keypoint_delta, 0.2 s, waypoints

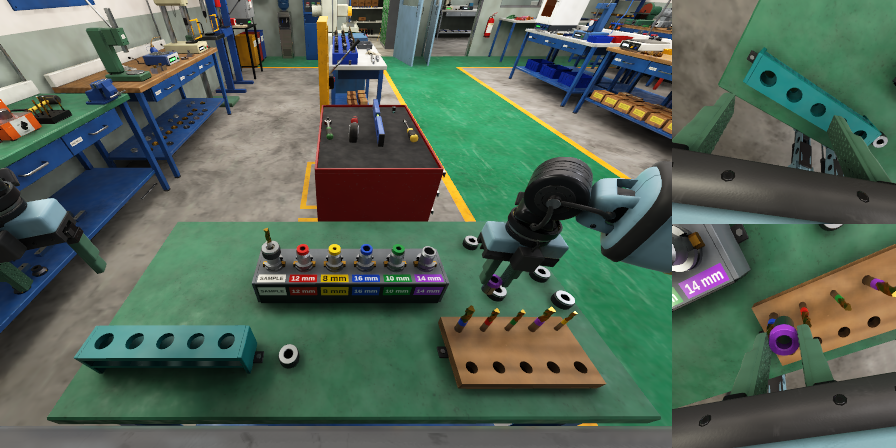R 307 417 306, -1 100 0, 99 1 -17, 27. L -439 340 259, -1 100 1, 94 0 35, 90. Base. Head 0 42. Camera 600, 0 67 74, 100 0 0

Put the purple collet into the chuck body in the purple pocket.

R464489548510501500494500503 L500500500500499500500500500 B500500500
